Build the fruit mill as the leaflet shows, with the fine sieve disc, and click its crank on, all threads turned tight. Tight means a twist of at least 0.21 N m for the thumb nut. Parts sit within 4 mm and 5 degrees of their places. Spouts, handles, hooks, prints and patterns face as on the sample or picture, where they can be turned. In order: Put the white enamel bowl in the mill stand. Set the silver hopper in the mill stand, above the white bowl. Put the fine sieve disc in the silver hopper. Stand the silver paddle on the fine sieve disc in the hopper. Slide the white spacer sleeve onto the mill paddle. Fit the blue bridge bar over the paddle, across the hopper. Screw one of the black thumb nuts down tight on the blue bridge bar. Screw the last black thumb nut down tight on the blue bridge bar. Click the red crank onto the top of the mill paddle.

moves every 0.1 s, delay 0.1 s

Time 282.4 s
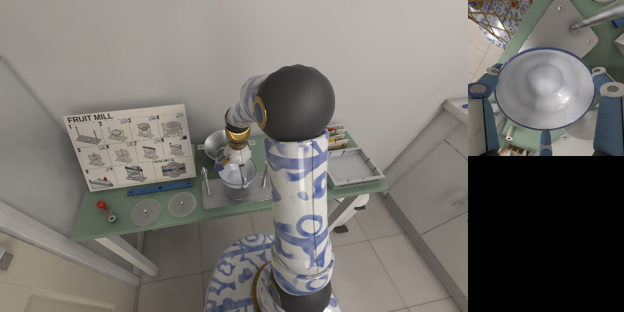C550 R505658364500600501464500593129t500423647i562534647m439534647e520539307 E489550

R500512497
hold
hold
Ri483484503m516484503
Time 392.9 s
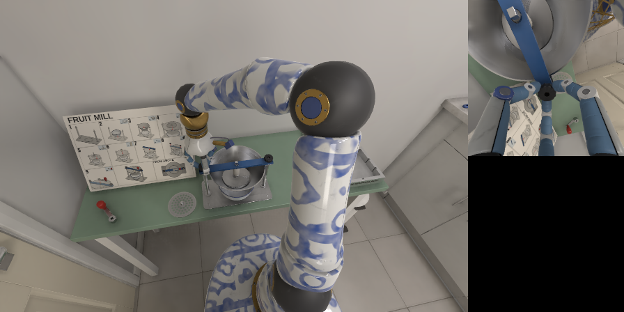C550 R477635356500600499429500429023t500482645i518509646m483511645e532538307 E489550

R500502501500554499500
R500501501500554499500
R500501501500554499500
R500501501501554500500i474488484m522483485
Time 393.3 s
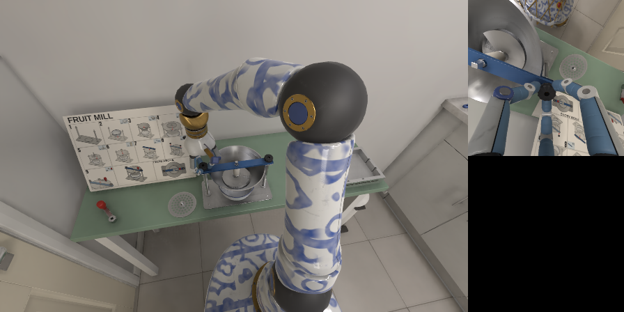C550 R477634356501600499400501502023t500482646i518509646m484511645e528536304 E489550

R500501501501554500500
R500501501500554499500
R500501501500554499500
R500501501500554500500
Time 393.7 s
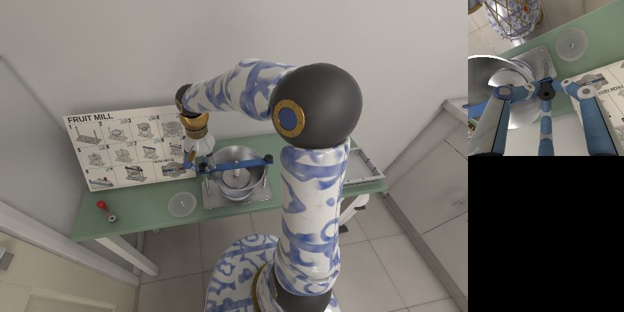C550 R477635355500600499432501573023t500481646i518509646m484510645e525535301 E489550

R500501501500554500500
R500501501500554499500
R500501500500554499500
R500501500501554499500
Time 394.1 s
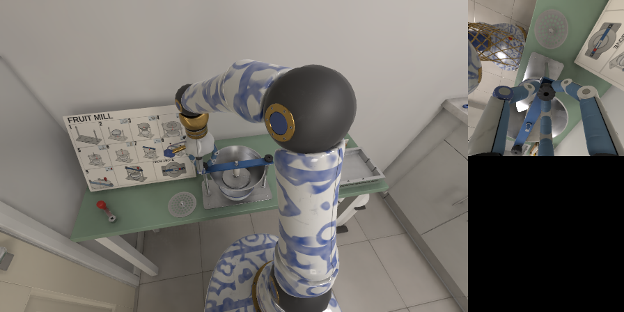C550 R477635355500600499506501600023t500481646i517509645m483510645e523535300 E489550

R500501500501554499500
R500501500500554500500
R500501500500554500500
R499501500500554499500
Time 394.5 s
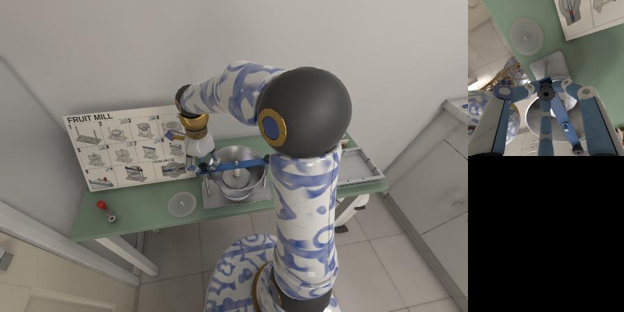C550 R477635355500600500576500565023t500481646i517509645m483510645e521535298 E489550

R499501500500554499500
R499501500500554499500e498500501
R499501500500550499500
R499501500500531500500
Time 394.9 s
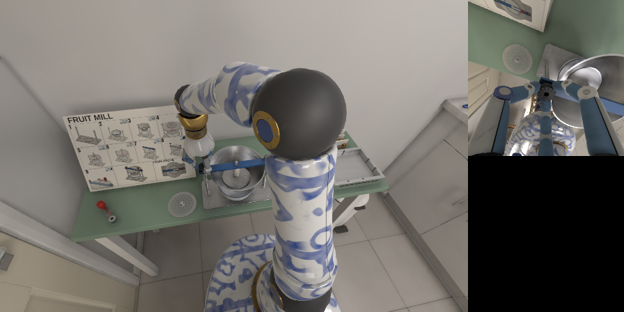C550 R477635356500600500600500491023t500482646i517510645m483510645e519535297 E489550

R499501500500511500500
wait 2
Rt500510496i487493494m512492494
Rt500499500i499500500m501500500
Ri501500500m499500500
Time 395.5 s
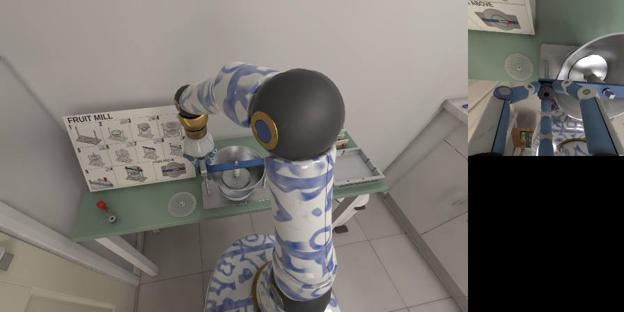C550 R477635356500600500596500473024t500482646i517510646m482511646e519535297 E489550

Rt500498500i501500500m499500500
Rt500498500i501500500m499500500
Rt500497500i501501500m498500500
Ri502501499
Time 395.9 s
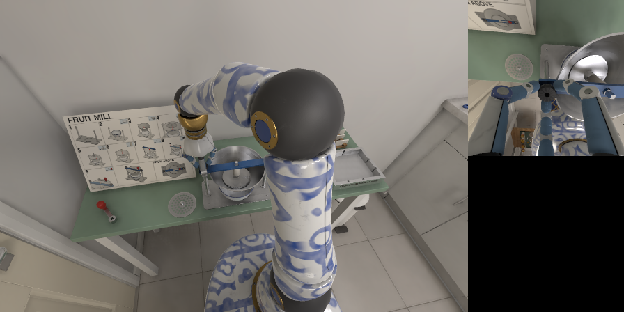C550 R477635356500600500596500473029t500479646i520512646m480512646e519535297 E489550

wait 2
Rt500498500i500500501
Ri501500501m499501500
Rt500498500
R500500500500488500500
R500500500500466500500i501501500
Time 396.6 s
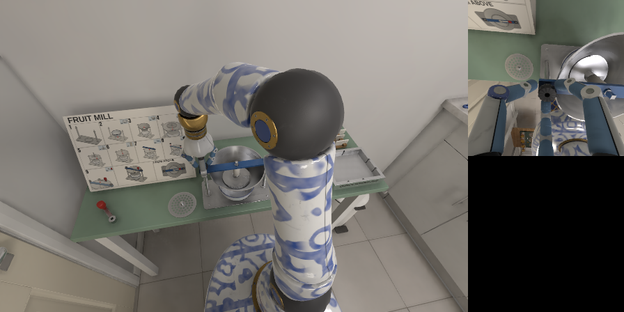C550 R477635355500600500596500473034t500475646i522512646m478512646e519535297 E489550

R501499500500451501500
R501499500500447501500
R500499499500446500500
R500500499500445500500
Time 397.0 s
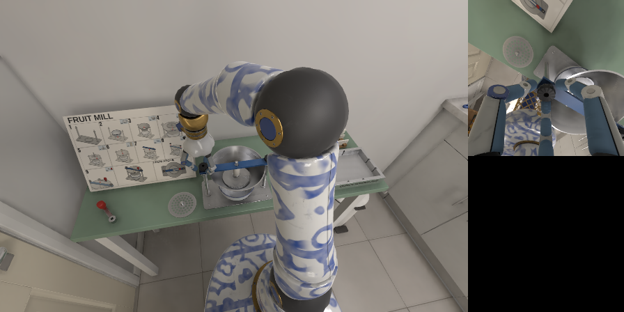C550 R477635356500600500593500536035t500475646i523513646m478513646e520535298 E489550

R500500500499446501500
R500499500499446501500
R500499500500446501500
R501499500500446501500
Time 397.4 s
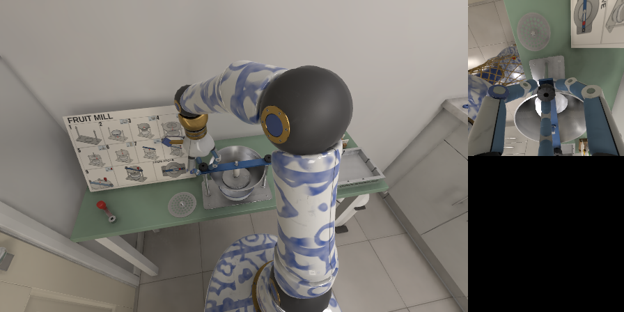C550 R477635355500600499538500593035t500475646i523513646m478513646e522535299 E489550

R501500500500445500500
R500500500500445500500
R500499500500446501500
R501499500500446501500
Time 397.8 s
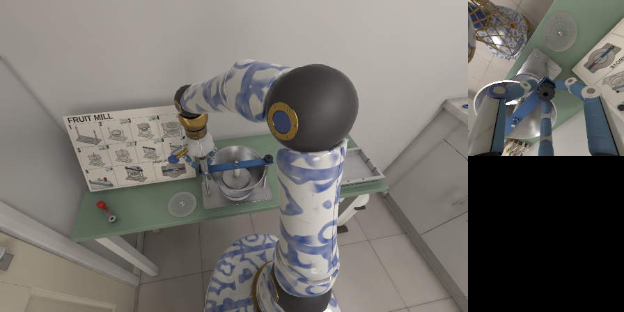C550 R477635355500600500457500591035t500475646i523513646m478513646e524535300 E489550

R501500500500446500500e508502507
R500500500500446500500
R500499501499446501500
R500499500499446501500
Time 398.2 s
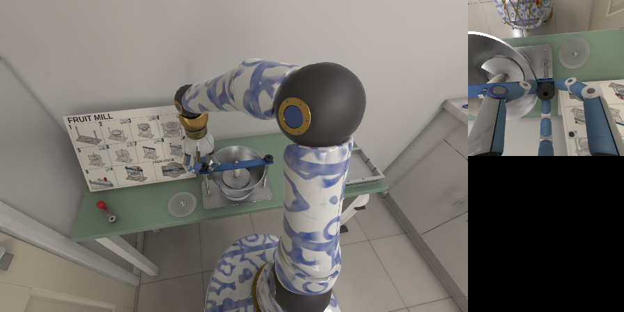C550 R477635355500600500405500531035t500475646i523513646m478513646e527536302 E489550

R501500500500446500500
R501500500500446500500
R500499500500446501500
R500499500500446501500
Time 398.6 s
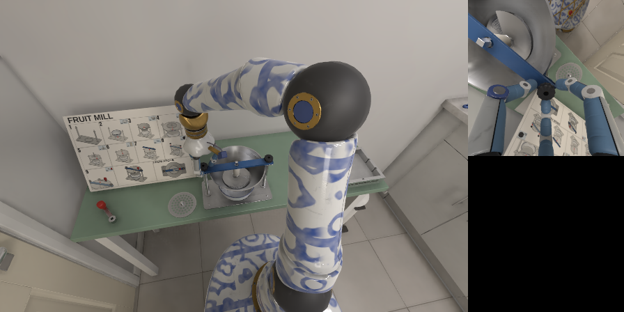C550 R477634355501600499412500452036t500475646i523513646m478513646e530537305 E489550

R501500500500445500500
R501500500500445500500e513506511
R500499500500446501500t500503500i497498500m504498500
R501499500500446501500
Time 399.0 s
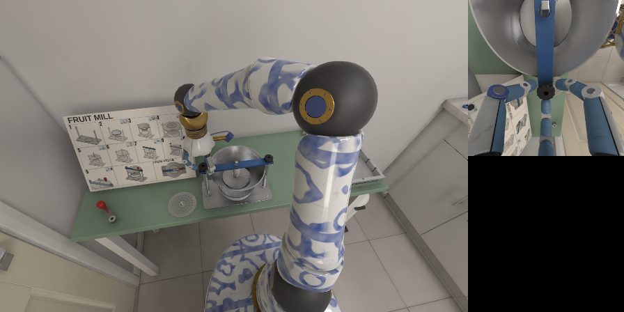C550 R477634355501600500476500403036t500475646i523513646m478513646e534538309 E489550

R500500500500458500500t500503500i497498500
R500500500500480500500t500503500i496498500m499500500
R501500500500507500500t500503501m499501500
R501500500500533500500t500504500i496498500
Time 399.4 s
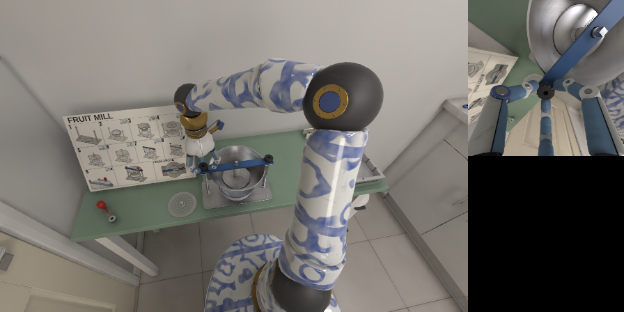C550 R477634355501600500534500406029t500478646i519511646m480511647e539540312 E489550

R500500499500549500500t500498500i496498500
R499500499500553500500t500501500i499500500m501499500
R499500499500553499500t500510496i489495495m512493495
R499500500500553499500t500519491i478489486m522487487
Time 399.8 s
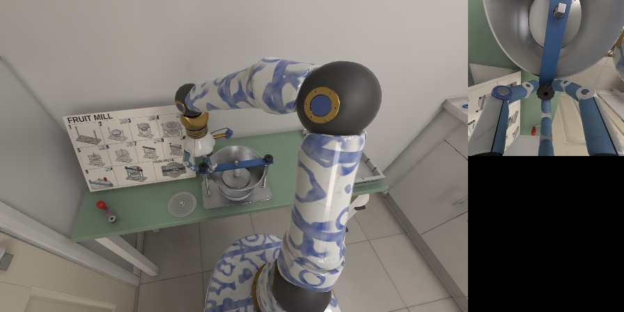C550 R477634355500600500472500404028t500478647i518509647m479512647e534538308 E489550

R499500500500553500500t500524487i472484480m528484482
R500499500500553500500m526484483
R500499500500554499500
R499499500500554499500i472486481
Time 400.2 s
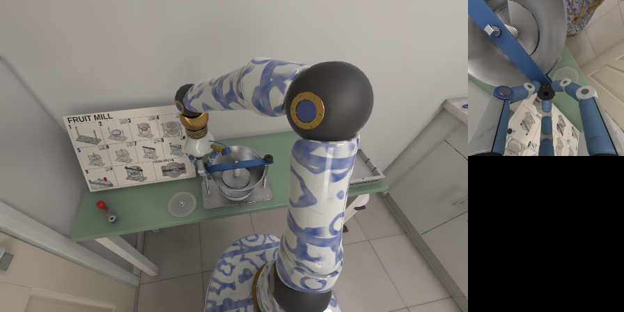C550 R477634355500600499412500453023t500481646i517508646m483512645e530536305 E489550

R500499500500553500500m524483484
R500499500500553500500
R500499500500553499500
R500499500500553499500
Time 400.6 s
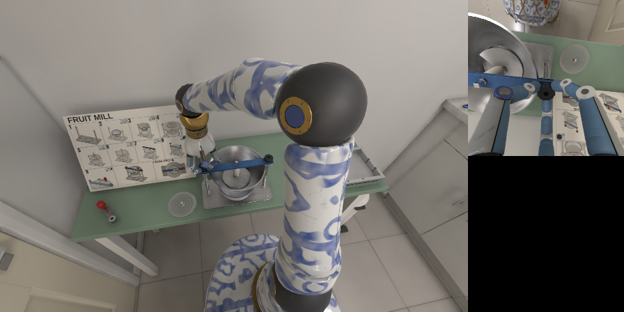C550 R477634355500600499405500531023t500481646i517508646m483511645e527535302 E489550

R500499500500553499500
R500499500500553499500
R500499500500553500500
R500499500501553500500
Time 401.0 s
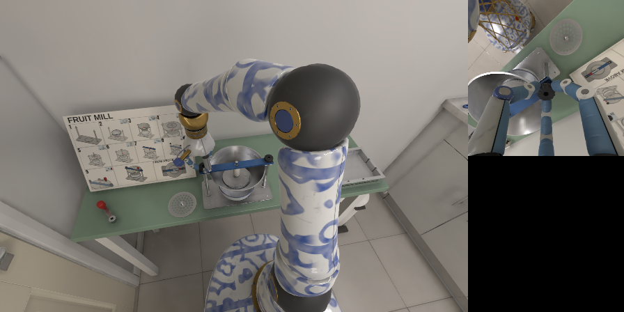C550 R477634355500600499456501590023t500481646i517508646m483511645e524535300 E489550

R501499500500554499500
R501499500500554499500
R501499500500553499500
R501499499500553499500
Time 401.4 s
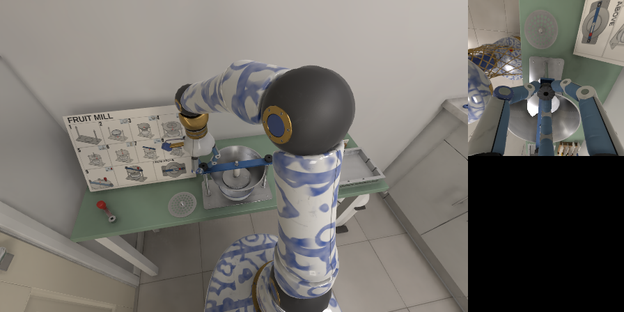C550 R477634355500600500535500594023t500481646i517508646m483511645e522535298 E489550

R501499499500553499500
R501499499500553499500
R501499499500553499500
R500499499500553499500
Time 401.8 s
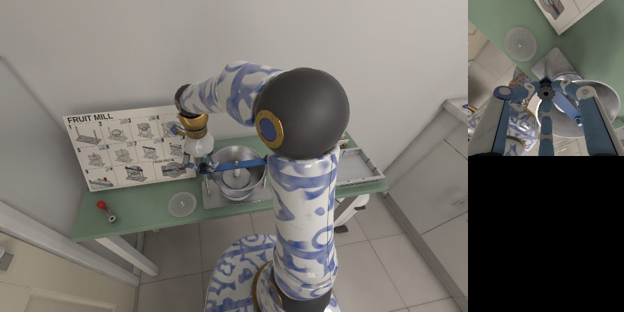C550 R477634355500600500591500540023t500481646i517508646m483511645e520535297 E489550

R500499499500553499500
R500499498500554500500e500499499
R500499498500542500500t500512495i485493492m513491493
R500499498500521500500t500499500i499500500m500499500
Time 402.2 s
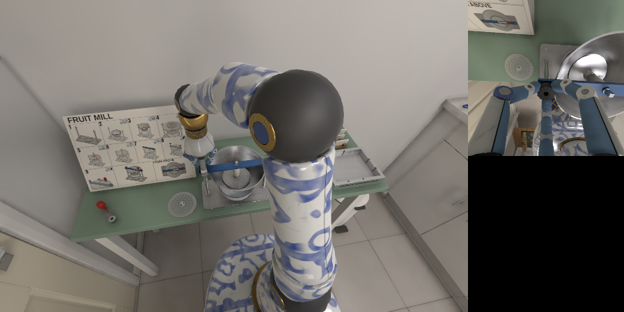C550 R477635355500600500593500462023t500481646i517508646m483511645e519534296 E489550

R500500498500507499500i501500500m499500500
R500500499t500499500i500501500m498500500
Rt500499500i500501500m498501500
R500500499t500498500i501502500m498501500
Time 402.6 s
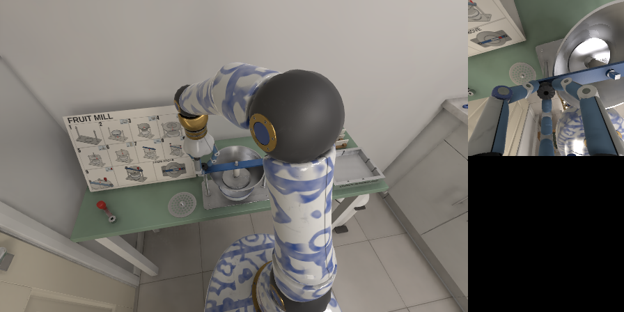C550 R477634355501600500583500444027t500479646i520509647m482512646e518534296 E489550

Rt500497499i501502499m498501500
Rt500498499i501502499m499500500
R500500500500496500500
R500500500500477501500
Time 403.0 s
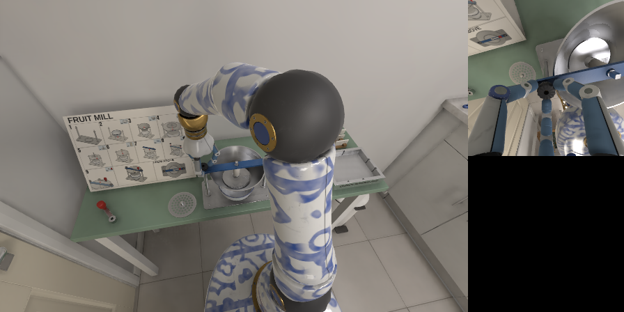C550 R477635355501600500583499445032t500476646i521511646m480513646e518534296 E489550

R500500500499458501500t500499500i501501500m499500500
R501499500500449500500t500499501i501501501
R501499500500447501500t500499501
R500500500500447501500t500499501m499500501
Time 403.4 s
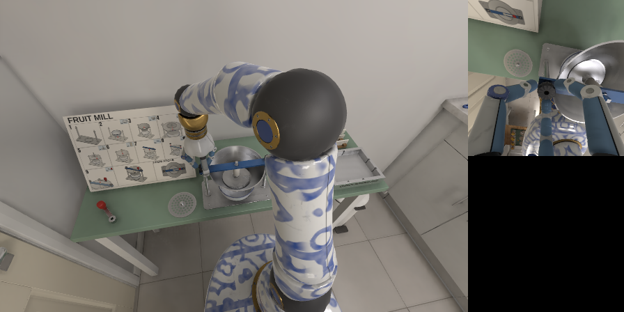C550 R477635355500600500600500494034t500475646i522512646m479513646e519534297 E489550

R500500500500447501500i500501500
R500500500500447500500
R500500500500446500500
R500500500500446501500
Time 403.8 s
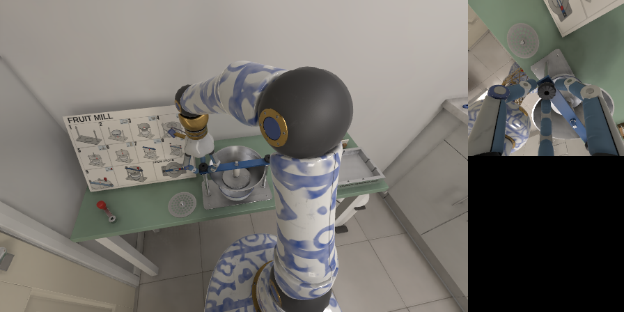C550 R477634355500600500574500568036t500474647i522513647m478513647e521535298 E489550

R501500500499447501500
R501499500500447500500
R500499501500447500500
R500500500500447501500
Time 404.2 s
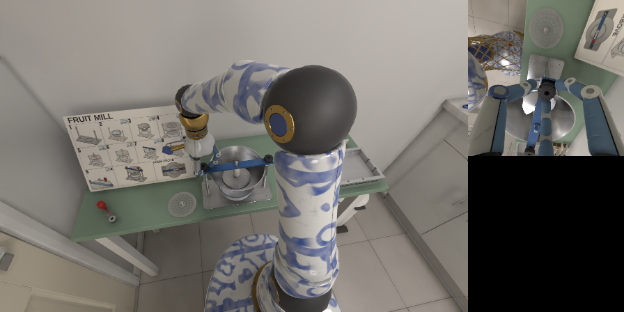C550 R477635355500600500502500600036t500474647i522513647m478513647e523535299 E489550

R500500500499447501500
R500500500500447500500e508502507
R500500501500447501500
R501500501500447501500
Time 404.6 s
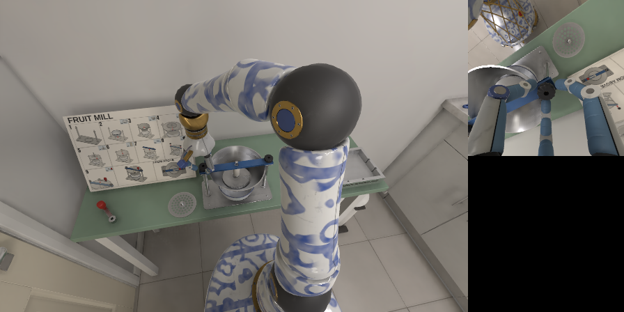C550 R477635355500600500430501571036t500474647i522513647m478513647e525535301 E489550

R500499500500447500500
R500499499500447500500
R500500500500447501500
R501500500500447501500
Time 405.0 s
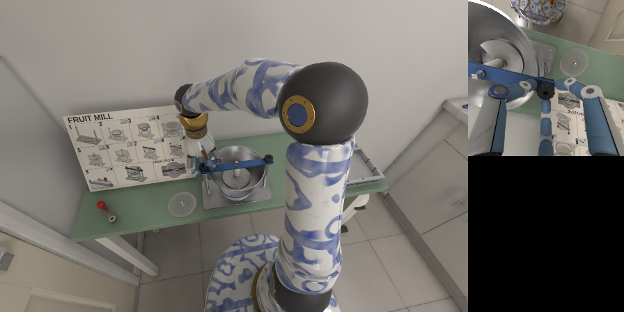C550 R477634355500600500400500499036t500474647i522513647m478513647e528536303 E489550

R500500500500447500500
R500500500500447500500
R500500500500447500500
R501500500500447500500
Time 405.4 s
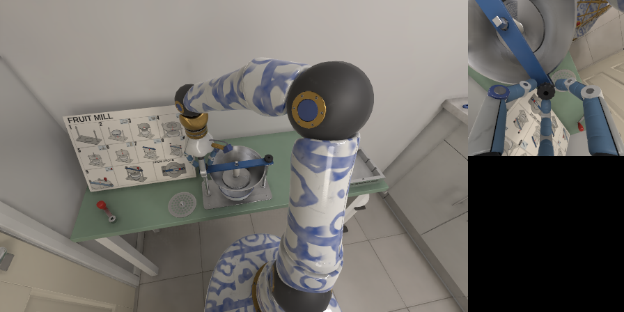C550 R477634355500600500431500427036t500474647i522513647m478513647e531537306 E489550

R501500500500447501500t500503500i498499500m503498500e513506511
R500500500499447501500t500505500i496497500m505497500
R501499501500450500500t500505500m505497500
R500499500500469500500t500505500i496497500m505497500
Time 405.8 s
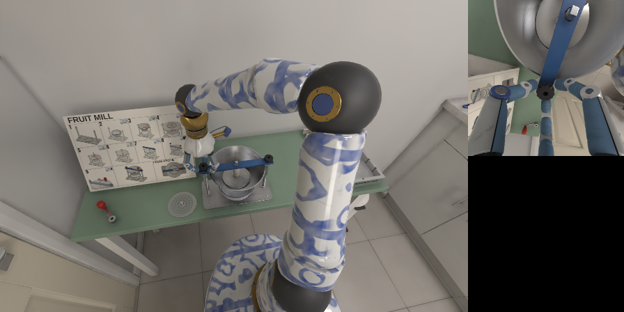C550 R477635355500600499505499400031t500477647i521512647m480512647e536539310 E489550

R500500499500493500500t500506500i495498500m501500499
R500500500500521500500t500502500i499500500m504499499
R500500499500542500500t500510495i489494494m515493493
R500501499500552500500t500518490i478488486m525486485
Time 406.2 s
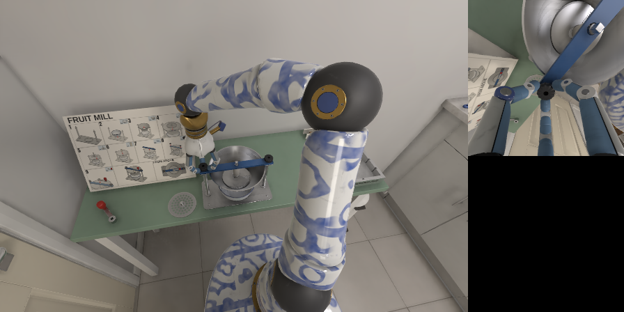C550 R477634355501600500519500402027t500480648i518510647m480511648e537540311 E489550

R500500500500554499500t500524486i471485480m530481479
R500499500500553499500
R500499499500553499500m528481480
R500499499500553499500
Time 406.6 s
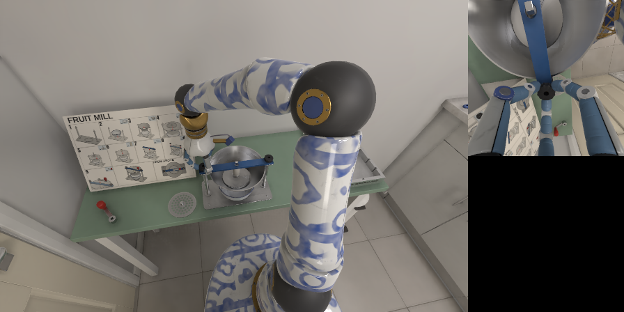C550 R477635355501600499443500418023t500481646i518508646m483511647e532537307 E489550

R500499500500553499500i471487481
R500499500500553500500
R500499500501553500500
R500499500500553499500
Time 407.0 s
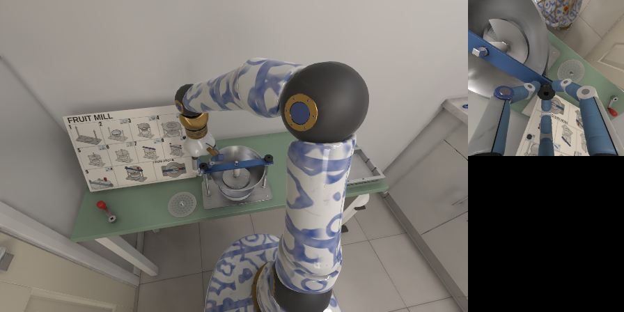C550 R477635355500600499401500483023t500481646i517509646m483510647e528536304 E489550

R500499500500553499500m527480480
R500499500500553499500
R500499500500554499500
R500500500500554500500
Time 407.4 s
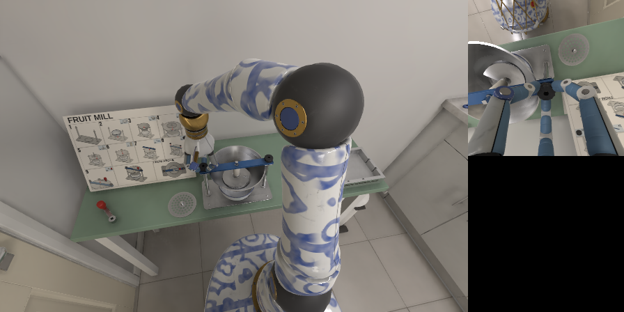C550 R477635355500600500419500559023t500481646i517509646m483510647e525535301 E489550

R500500500500553500500
R500499500500553499500
R500499500500553499500
R500500500500553500500
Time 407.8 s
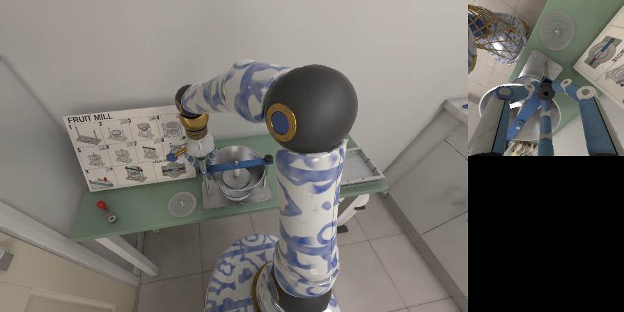C550 R477635355500600500487500599023t500481646i517509646m482510647e523535299 E489550

R501500500500553500500
R501499500500553499500
R500499499500553499500
R500500499500554499500
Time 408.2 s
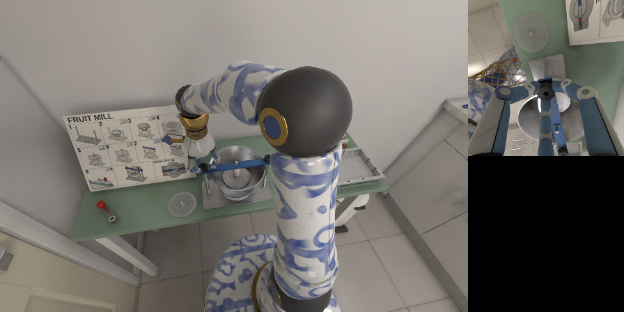C550 R477635355500600500562500578023t500481646i517509646m482510647e521535298 E489550

R500500499500554500500
R500500499500553500500
R500500499500553499500
R500500499500553499500m527480480e499500499
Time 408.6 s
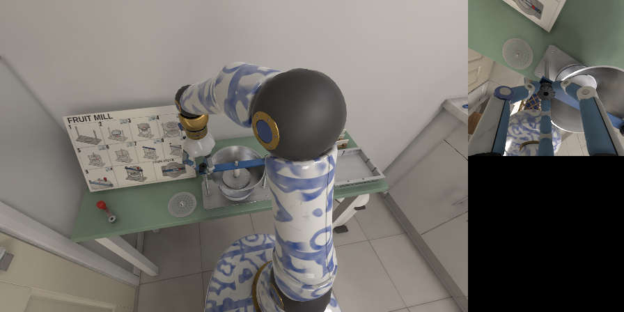C550 R477635355500600500600500510023t500481646i517509646m483510647e519535297 E489550

R500500499500550500500t500517491i478489487m521484486
R500500499500532500500t500506498i492496497m508494497
R500500498500513500500t500499500i501500500m500501500
Rt500499500i501501500m499501500
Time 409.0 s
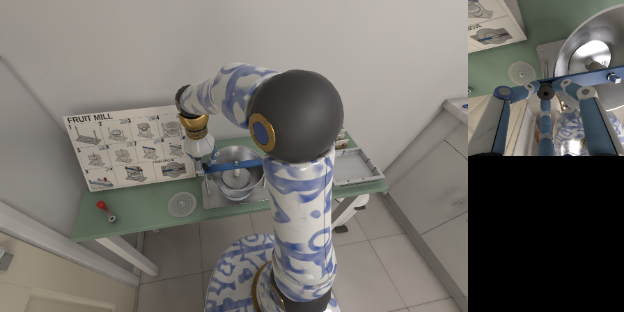C550 R477635355500600500584500446024t500481646i517509646m482510647e518535296 E489550

R500500499t500499500m498500500
Rt500499499i500502499m498501499
Rt500496500i502503500m496502500
Rt500496499i503504500
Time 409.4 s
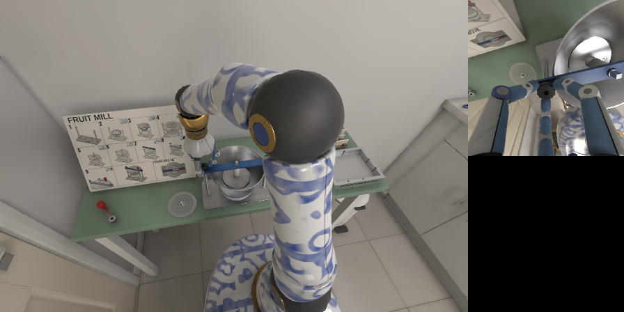C550 R477635355500600500582500443029t500478647i520511646m481511647e518534296 E489550

R500500500500496500500t500497500
R500500500500478500500i501501500m499501500
R500499500500458500500
R500499500500448500500
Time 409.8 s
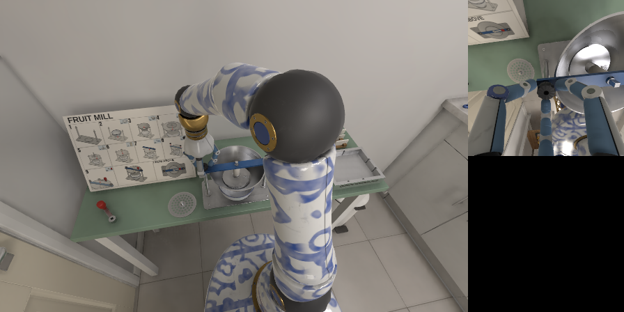C550 R477635355500600500593500464036t500474646i522514646m478513647e519534296 E489550

R500500500500447501500
R500500501500447501500
R500500500500447500500
R500500500500447500500
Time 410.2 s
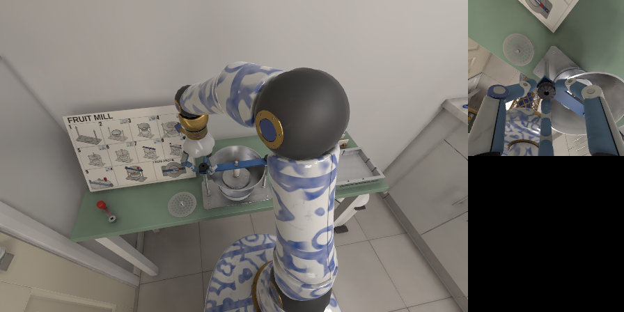C550 R477635355500600500591500541036t500474646i522513646m478513647e520535297 E489550

R501500500499447501500
R501500500499447501500
R500500500500446501500
R500499500500446501500
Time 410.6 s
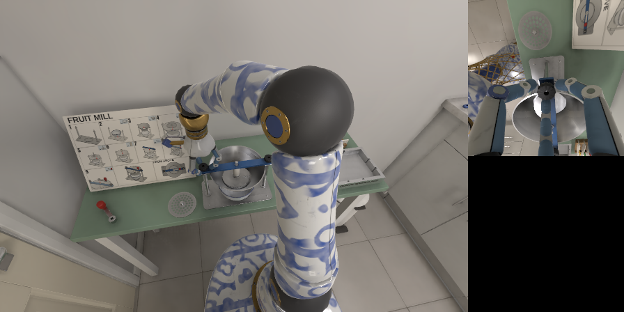C550 R477635355500600500533500594036t500474646i522513646m478513647e522535298 E489550

R500499500500447500500
R500500500500447500500e507501506
R500500500500447501500
R501500501500447501500
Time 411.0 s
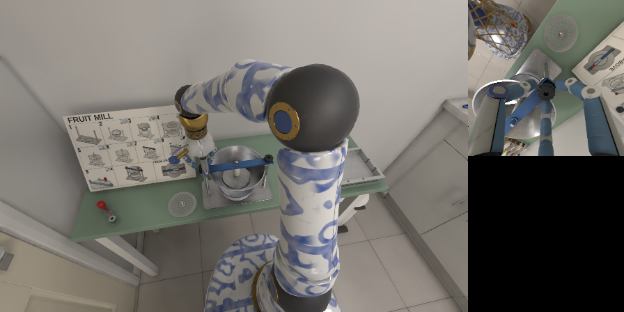C550 R477635355500600500455500589036t500474646i522513646m478513647e524535300 E489550

R500500500500447500500
R500500500500447500500
R500500500499447501500
R500499500499447501500
